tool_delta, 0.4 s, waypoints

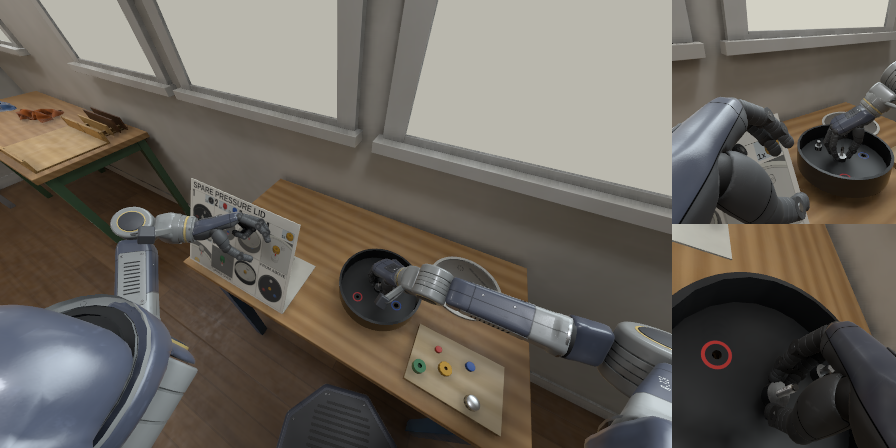R 131 636 316, -2 100 1, -46 -2 89, 18, tips 14 30 124, 25 62 125, 5 63 125, -10 43 56, -22 42 51. L -190 437 318, 68 68 -26, -63 38 -67, 45, tips 15 -17 124, 24 -77 125, 6 -77 125, -10 -40 66, -22 -39 60. Base. Camera 1557, 0 74 67, 100 0 0

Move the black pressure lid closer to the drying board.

R499500503500500500485t503523492i498488496m500490496r500500500l501499501 L500500500501500499501t500500500i500500500m500500500r500500500l500500500 B500500500
